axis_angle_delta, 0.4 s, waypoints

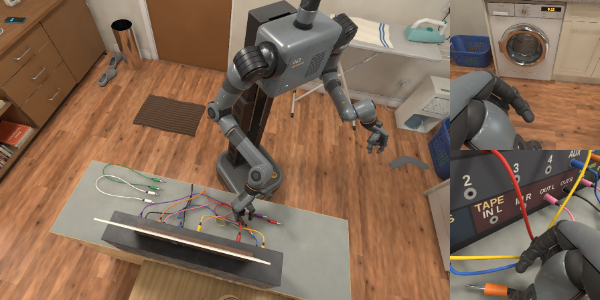R 420 -418 50, 50 0 -86, -21 -97 -13, 11, tips 17 27 123, 25 65 125, 6 44 75, -13 40 67. L 482 239 167, 48 -30 -83, -35 -93 14, 12, tips 17 -27 123, 25 -66 125, 6 -44 75, -13 -40 67. Base. Camera 594 -684 1076, -43 31 -85, 52 85 5

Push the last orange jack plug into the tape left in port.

right position: 0.1 0.2 -0.3; rotation: 0.68 -0.72 -0.16 0.1; gripper: 1.1; thumb: 0.0 0.0 0.0; index: 0.0 0.0 0.0; middle: 0.0 0.0 0.0; ring: 0.0 0.0 0.0
left position: 0.0 0.0 0.0; thumb: 0.0 0.1 0.0; index: 0.0 0.0 0.0; middle: 0.0 0.0 -0.1; ring: 0.0 0.0 0.0
base: 0.0 0.0 0.0
